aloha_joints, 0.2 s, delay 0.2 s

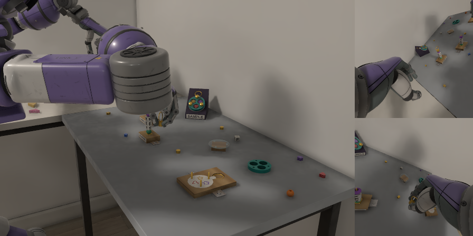R joints 128 51 -86 136 60 -106 106, 457 -166 907, 0 -1 -100, 89 -45 1, 6, tips 15 36 125, 24 57 126, 7 56 125, -10 42 56. L joints 120 87 -60 120 96 -76 11, 450 320 1001, 0 0 -100, -92 39 0, 36, tips 15 -21 125, 24 -72 125, 6 -72 125, -10 -40 66. Torso joints 304. Base. Camera 98 -922 1214, 45 83 -34, 88 -47 0
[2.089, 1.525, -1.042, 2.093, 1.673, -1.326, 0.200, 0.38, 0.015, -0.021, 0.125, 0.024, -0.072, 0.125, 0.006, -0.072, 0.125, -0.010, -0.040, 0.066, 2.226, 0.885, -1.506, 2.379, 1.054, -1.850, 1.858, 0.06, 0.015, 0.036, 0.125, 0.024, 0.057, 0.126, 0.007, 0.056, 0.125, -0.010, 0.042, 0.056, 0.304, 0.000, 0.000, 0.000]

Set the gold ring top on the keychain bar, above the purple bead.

[2.088, 1.526, -1.043, 2.094, 1.674, -1.325, 0.200, 0.38, 0.015, -0.021, 0.125, 0.024, -0.072, 0.125, 0.006, -0.072, 0.125, -0.010, -0.040, 0.066, 2.292, 0.600, -1.530, 2.239, 1.099, -1.802, 1.832, 0.00, 0.017, 0.050, 0.120, 0.022, 0.049, 0.123, 0.006, 0.051, 0.123, -0.010, 0.041, 0.056, 0.304, 0.000, 0.000, 0.000]
